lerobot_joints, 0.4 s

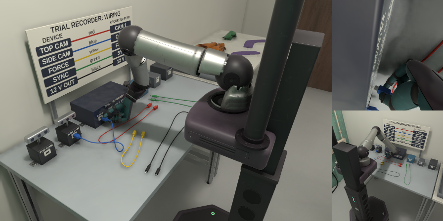R joints -11 81 -39 86 -77 -80 -143, 589 44 846, 38 92 -10, -14 -5 -99, 1, tips 17 36 124, 16 58 126, 6 45 63, -10 43 56, -22 42 51. Torso joints 773. Base. Camera -123 731 1502, 42 -73 -54, -85 -52 3
{"j1.pos": -11.3, "j2.pos": 80.6, "j3.pos": -38.9, "j4.pos": 85.8, "j5.pos": -76.6, "j6.pos": -79.8, "j7.pos": -142.6, "grip.pos": 1, "thumb_x.pos": 16.7, "thumb_y.pos": 35.9, "thumb_z.pos": 124.1, "index_x.pos": 15.7, "index_y.pos": 58.1, "index_z.pos": 125.5, "middle_x.pos": 6.4, "middle_y.pos": 45.1, "middle_z.pos": 63.1, "ring_x.pos": -10.0, "ring_y.pos": 43.0, "ring_z.pos": 55.8, "little_x.pos": -21.8, "little_y.pos": 41.6, "little_z.pos": 51.1, "t1.pos": 773.4, "forward.pos": 0.0, "left.pos": 0.0, "turn_left.pos": 0.0}

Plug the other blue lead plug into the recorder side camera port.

{"j1.pos": -11.3, "j2.pos": 80.8, "j3.pos": -38.9, "j4.pos": 84.9, "j5.pos": -76.3, "j6.pos": -79.3, "j7.pos": -142.1, "grip.pos": 0, "thumb_x.pos": 17.7, "thumb_y.pos": 52.9, "thumb_z.pos": 118.1, "index_x.pos": 19.2, "index_y.pos": 40.6, "index_z.pos": 118.2, "middle_x.pos": 6.3, "middle_y.pos": 45.0, "middle_z.pos": 62.9, "ring_x.pos": -10.2, "ring_y.pos": 43.3, "ring_z.pos": 55.6, "little_x.pos": -21.4, "little_y.pos": 41.6, "little_z.pos": 51.1, "t1.pos": 773.4, "forward.pos": 0.1, "left.pos": 0.0, "turn_left.pos": 0.0}
